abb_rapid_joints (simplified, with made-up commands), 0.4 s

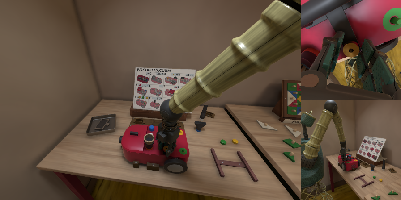R joints 154 1 42 130 -33 -35 95, 466 62 151, 0 0 -100, -48 -88 0, 36. Torso joints 589. Base. Camera 135 29 625, 81 28 -52, 33 -94 0
MoveAbsJ [153.6,1.4,42.3,129.6,-32.6,-35.4,95.1], v10, fine, tool0;
g_MoveTo 36.0;
Set_torso [589.5];
Set_base [0.0,0.0,0.0];

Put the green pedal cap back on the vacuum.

MoveAbsJ [154.3,2.3,42.7,129.5,-32.0,-36.7,94.6], v30, fine, tool0;
Set_base [0.1,0.0,0.0];
